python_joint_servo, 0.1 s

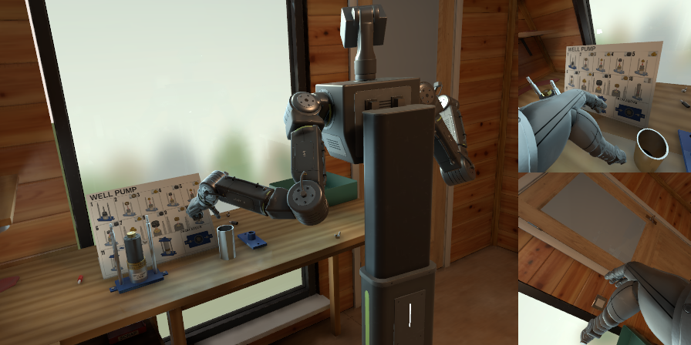R joints -12 25 58 131 77 -56 77, 398 -433 472, 75 65 12, 66 -74 -16, 81, tips 13 -10 103, 18 89 104, 3 90 105, -11 90 102, -24 88 86. L joints -48 13 60 123 66 -54 21, 226 504 190, 42 -34 -84, -63 -78 0, 73, tips 12 3 104, 20 -82 106, 5 -82 105, -8 -34 56, -18 -33 50. Torso joints 903. Base. Camera -1014 732 656, 91 -31 -26, -34 -94 -8
right.servo_j([-0.216, 0.431, 1.010, 2.291, 1.349, -0.982, 1.343])
right.gripper.move(0.081)
right.move_thumb(0.013, -0.010, 0.103)
right.move_index(0.018, 0.089, 0.104)
right.move_middle(0.003, 0.090, 0.105)
right.move_ring(-0.011, 0.090, 0.102)
right.move_little(-0.024, 0.088, 0.086)
left.servo_j([-0.838, 0.231, 1.051, 2.140, 1.155, -0.948, 0.361])
left.gripper.move(0.073)
left.move_thumb(0.012, 0.003, 0.104)
left.move_index(0.020, -0.082, 0.106)
left.move_middle(0.005, -0.082, 0.105)
left.move_ring(-0.008, -0.034, 0.056)
left.move_little(-0.018, -0.033, 0.050)
torso.move(0.903)
base.move(0.000, 0.000, 0.000)

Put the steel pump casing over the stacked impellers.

right.servo_j([-0.216, 0.430, 1.009, 2.291, 1.350, -0.981, 1.341])
left.servo_j([-0.827, 0.145, 0.918, 2.103, 1.219, -0.840, 0.219])
left.move_thumb(0.013, 0.004, 0.104)
left.move_ring(-0.008, -0.033, 0.056)
left.move_little(-0.017, -0.032, 0.050)
